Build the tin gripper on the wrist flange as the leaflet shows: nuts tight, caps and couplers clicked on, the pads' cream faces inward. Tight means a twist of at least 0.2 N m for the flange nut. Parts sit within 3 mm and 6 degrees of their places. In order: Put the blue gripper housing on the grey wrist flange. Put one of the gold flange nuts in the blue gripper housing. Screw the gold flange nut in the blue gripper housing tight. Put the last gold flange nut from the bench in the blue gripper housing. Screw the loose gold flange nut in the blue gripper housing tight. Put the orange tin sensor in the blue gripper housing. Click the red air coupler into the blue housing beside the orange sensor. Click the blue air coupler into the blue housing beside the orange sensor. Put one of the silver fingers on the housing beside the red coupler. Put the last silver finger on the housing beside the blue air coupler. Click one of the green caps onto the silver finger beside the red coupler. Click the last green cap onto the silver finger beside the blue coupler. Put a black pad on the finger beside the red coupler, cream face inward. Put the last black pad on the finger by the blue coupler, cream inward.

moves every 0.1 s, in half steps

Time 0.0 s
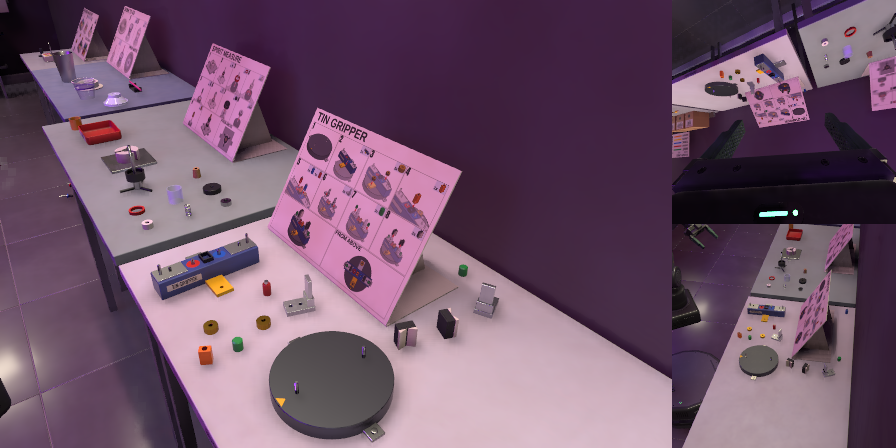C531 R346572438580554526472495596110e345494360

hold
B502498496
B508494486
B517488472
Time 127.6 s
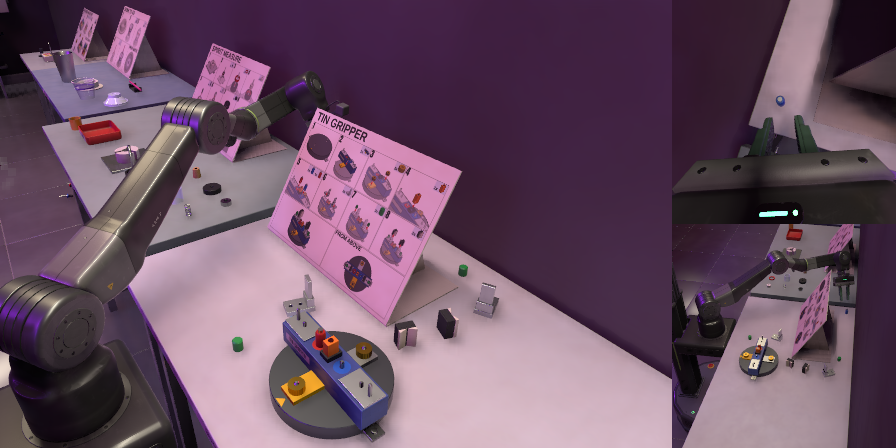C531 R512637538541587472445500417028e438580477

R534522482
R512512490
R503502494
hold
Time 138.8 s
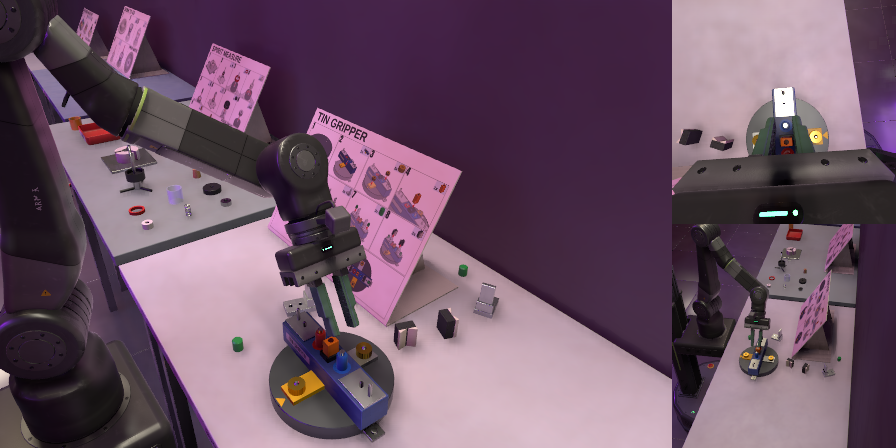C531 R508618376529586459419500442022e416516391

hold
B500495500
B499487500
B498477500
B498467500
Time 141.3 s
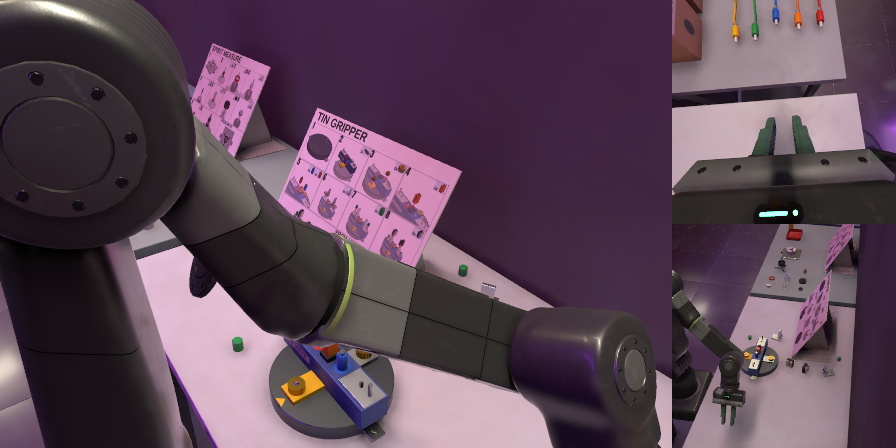C531 R568618290529586459418500442022e476516304

hold
R500500522501494504514
R501502549501486506500
R502504574502476511500
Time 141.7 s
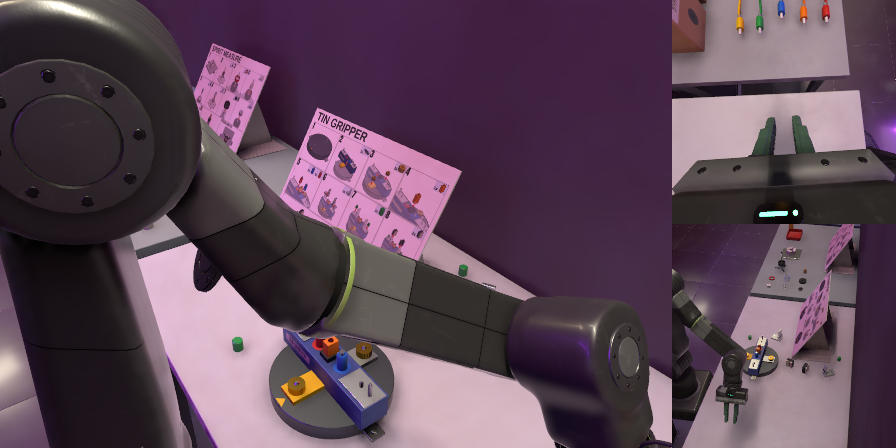C531 R568618295529587461421498438022e476517306

R502506586503470515500
R501506590503468515500
R501506590504466513500
R502506586504464513500
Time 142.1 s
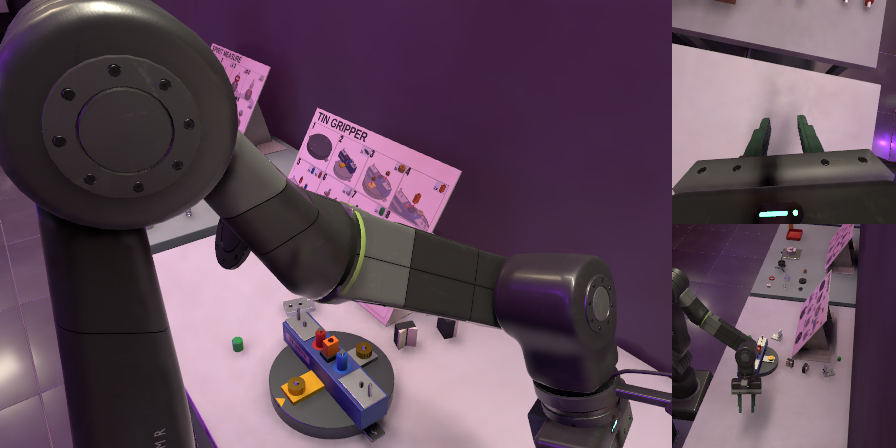C531 R569619314528591469439492421036e478517310

R501504584504464513500
R501504582506464513500
R502504578506464511500
R502504576504464509500
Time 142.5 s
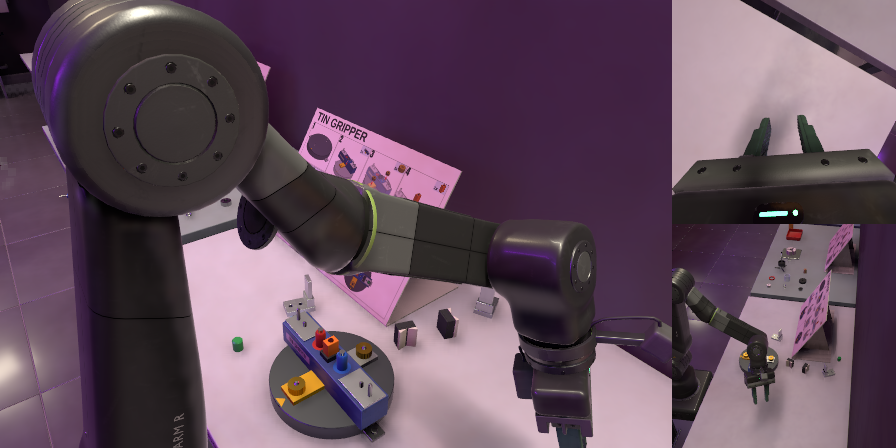C531 R570620331526594479463490408036e481518314

R502504576504464509500
R502504576504464509500
R500504573507464507500
R501504571507464507500
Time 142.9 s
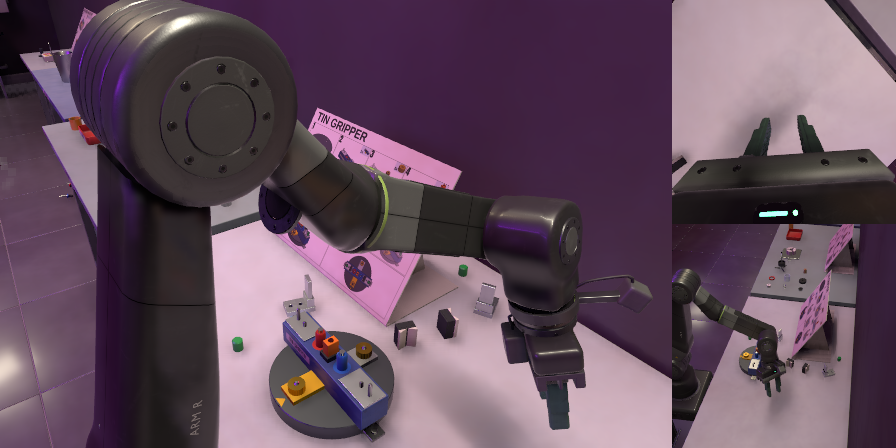C531 R570622348525596489490491401036e484520319

R501502571505462505500
R501504571506462503500
R500502573506464503500
R500502573506464503500
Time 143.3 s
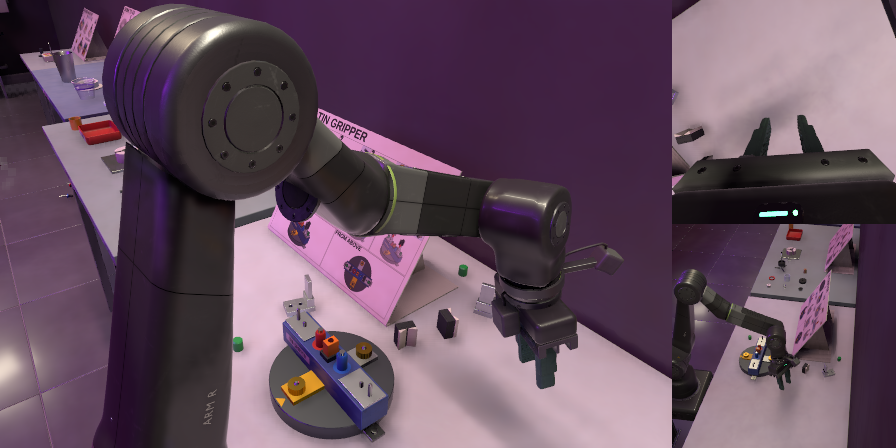C531 R571622364523597499519495402036e487522324

R500504573506462501500
R501504571506462499500
R500502573506464499500
R502502576508464500500
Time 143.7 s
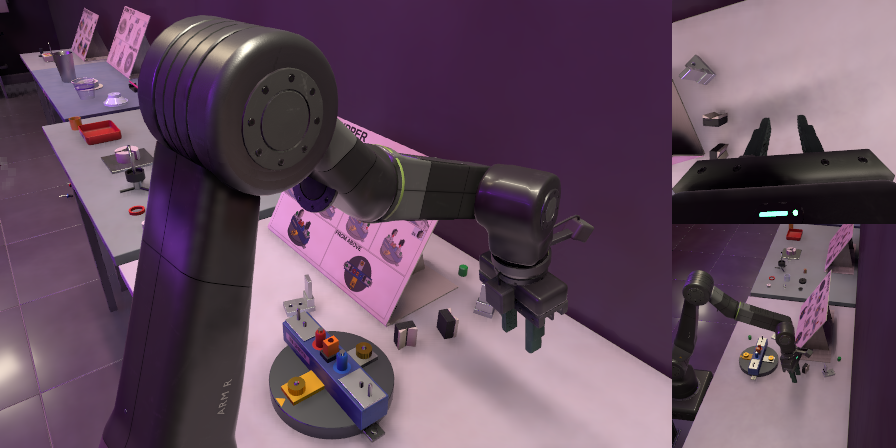C531 R571623381521597509546499411036e490524330

R502502578509462498500
R501502580507462495500
R501502582507464495500
R500504586507464495500
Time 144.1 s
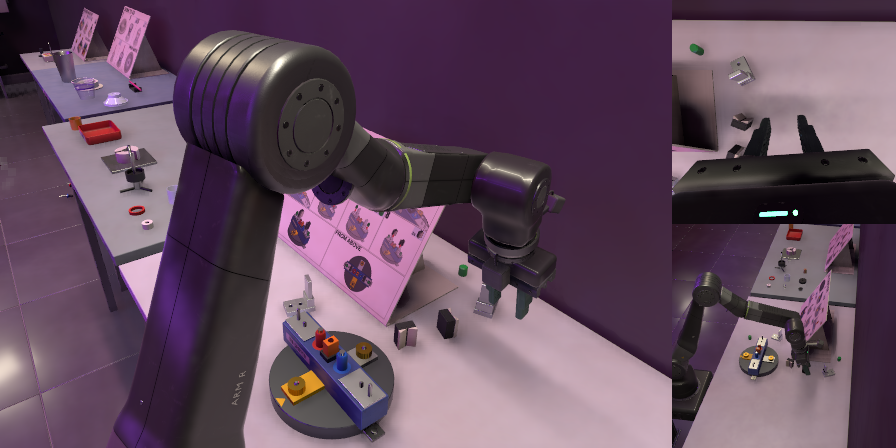C531 R572624399519596520569501427036e493528337

R502506588507464493500
R502512588507466493500
R501518582507470493500
R501524557505478495500
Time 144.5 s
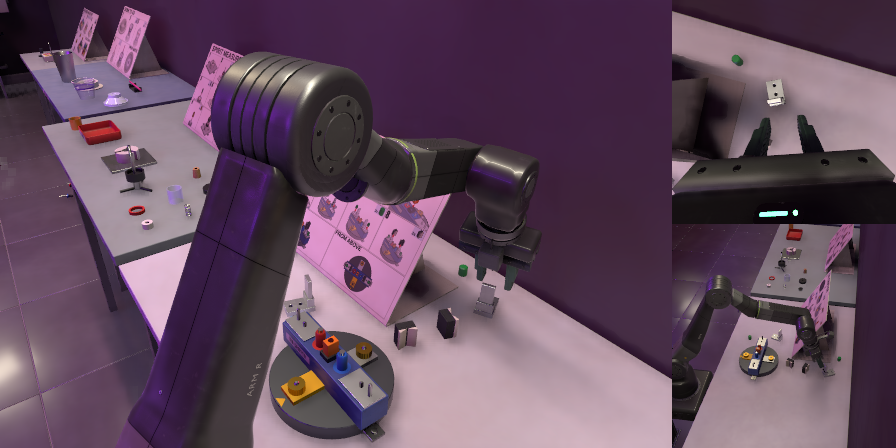C531 R572627418518594529585501447036e497534346

R500526531505486497500
R500518510
hold
R498498498
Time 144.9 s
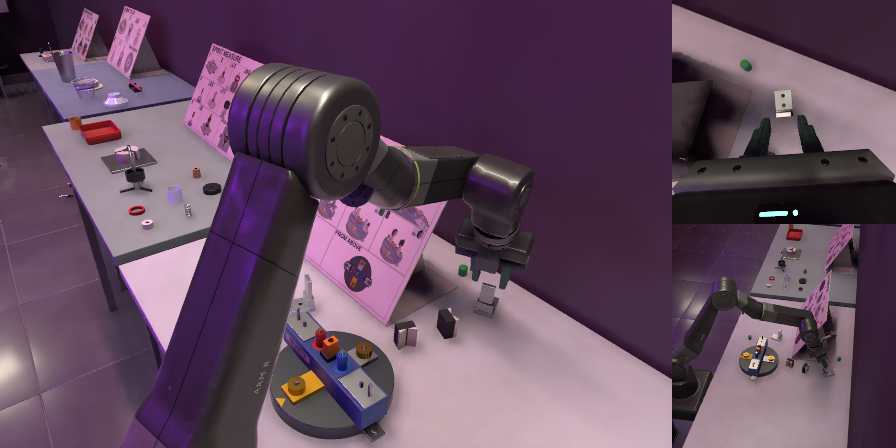C531 R573631422517593532588500453036e499536349

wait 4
R499498496
hold
hold
hold
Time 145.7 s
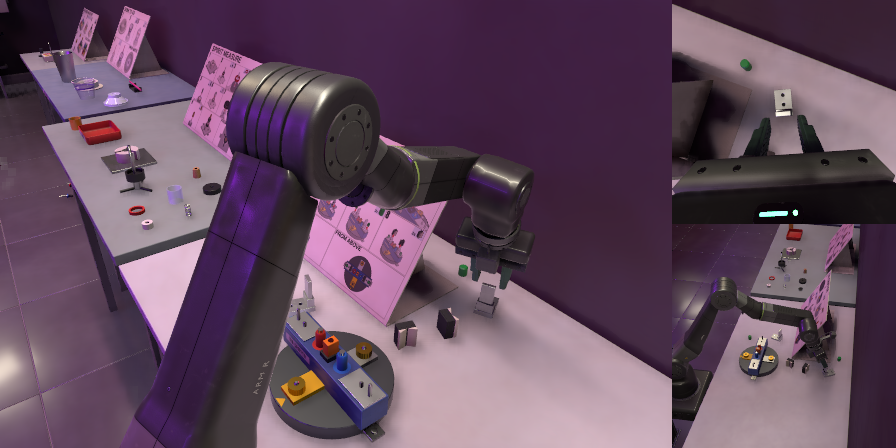C531 R573631422517593532588500453036e499536349

R501512504
R502526509
R504536511
R506536511
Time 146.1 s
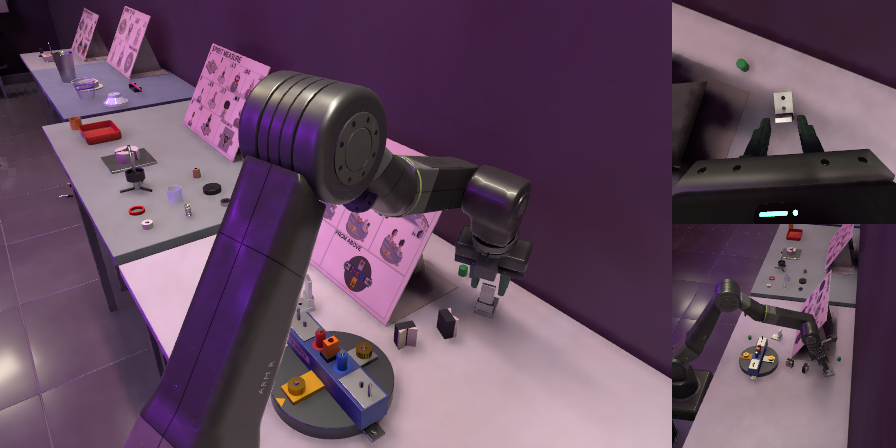C531 R573637424517593532588500453036e500538352

R504532511
R503522507
R502510502
hold
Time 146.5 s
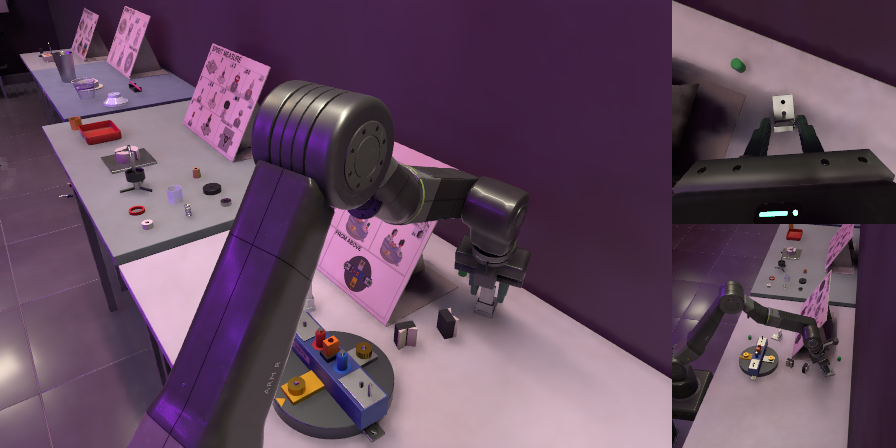C531 R574642425517593532588500453036e502541354

hold
hold
R498498498500498500464
hold
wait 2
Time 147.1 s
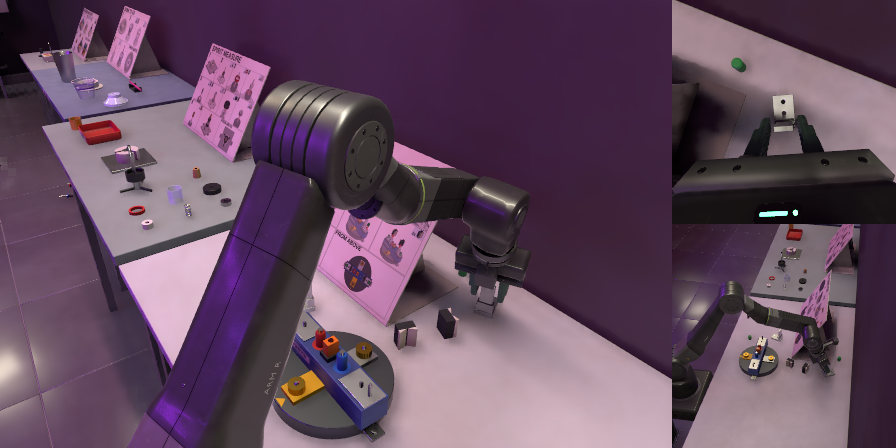C531 R574642425517593532588500453035e502541354

hold
hold
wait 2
R496476497500498500500
R491452492498494500500
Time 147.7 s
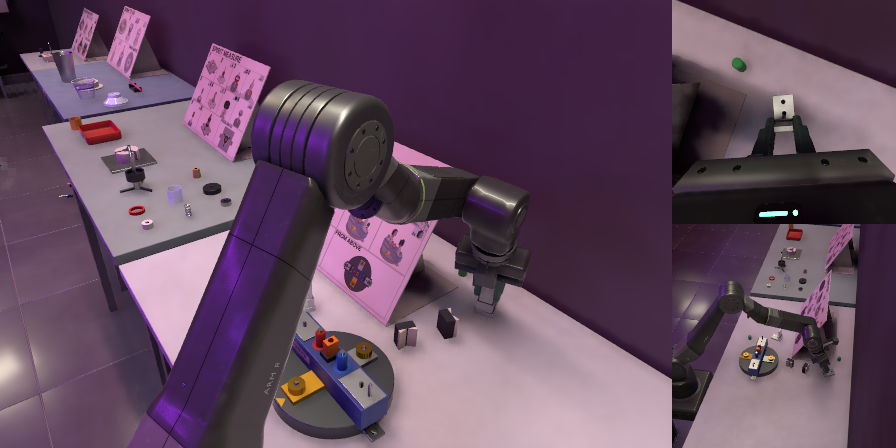C531 R574640425516593532589500454023e502540354

R470438476496484499500
R447438459496474501500
R429444446496468501500
R420456438496466501500
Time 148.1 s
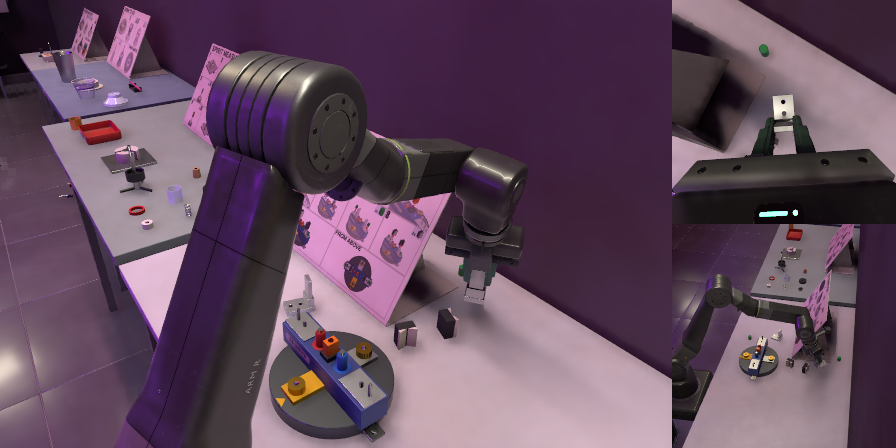C531 R564627418511594532595499470023e494531344

R416466437496464501500
R416472439496462501500
R414474447498462502500
R413474455497462504500
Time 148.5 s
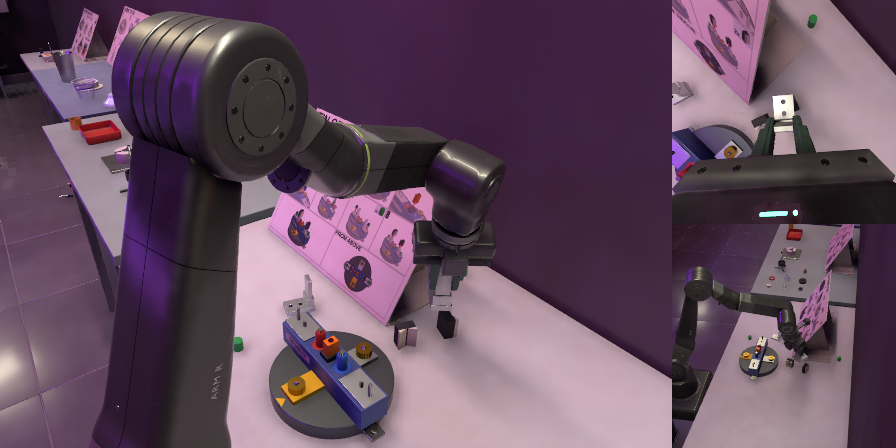C531 R546621405502595532600499497023e483523331

R412474461497462504500
R409474467500462502500
R403472474502462502500
R400472479504462503500
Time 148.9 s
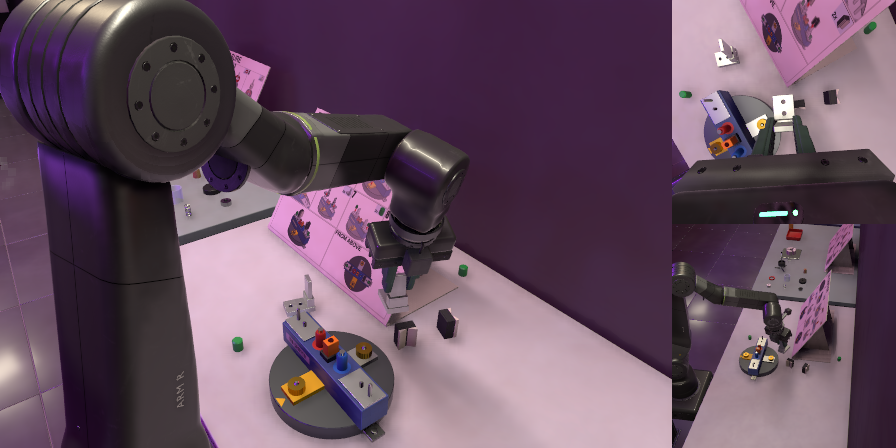C531 R526615398492595530597501525023e473518320

R395474484504462503500
R392480488504464503500
R396492491504466503500
R406508491504472503500
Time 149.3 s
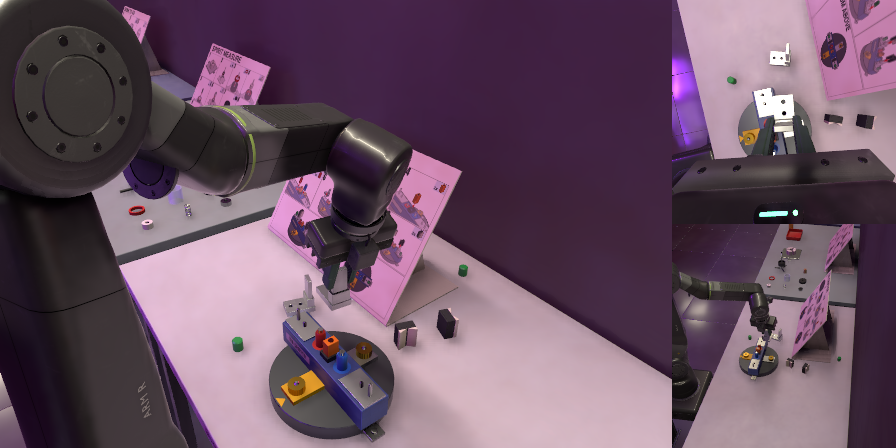C531 R503612395483594529586500550023e464516310

R438524494504482503500
R472532497504490501500
R492524499502494500500
hold
